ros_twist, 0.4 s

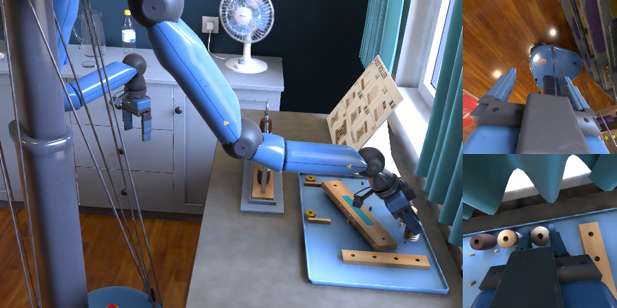R 610 -592 48, 49 -42 -76, -65 -76 0, 37. L 256 233 64, 0 0 -100, 10 -100 0, 94. Base. Camera -476 -1188 832, 55 69 -47, 80 -60 4

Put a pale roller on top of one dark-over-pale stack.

right_twist: {linear: {x: -0.006, y: 0.026, z: 0.118}, angular: {x: 0.00, y: 0.00, z: 0.00}}
right_gripper: {position: 0.027}
left_twist: {linear: {x: 0.000, y: 0.000, z: 0.000}, angular: {x: 0.00, y: 0.00, z: 0.00}}
left_gripper: {position: 0.094}
cmd_vel: {linear: {x: 0.000, y: 0.000}, angular: {z: 0.000}}
